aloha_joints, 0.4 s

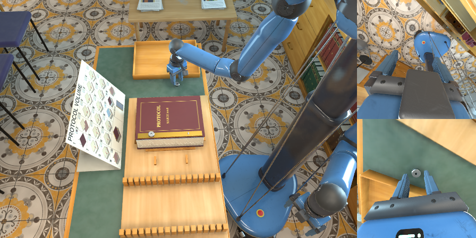R joints 60 8 85 0 -93 20, 284 -567 42, 0 1 -100, 99 17 0, 40. L joints 19 -22 137 0 -115 -19, 270 281 167, 0 0 -100, 0 -100 0, 94. Torso joints 825. Base. Camera 743 282 1105, -27 -49 -83, -88 48 1
[0.335, -0.389, 2.397, 0.001, -2.007, -0.334, 1.00, 1.049, 0.144, 1.479, 0.004, -1.630, 0.351, 0.42, 0.825, 0.000, 0.000, 0.000]

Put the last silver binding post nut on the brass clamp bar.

[0.334, -0.388, 2.396, 0.001, -2.007, -0.333, 1.00, 1.049, 0.141, 1.474, 0.005, -1.615, 0.351, 0.42, 0.825, 0.000, 0.000, 0.000]
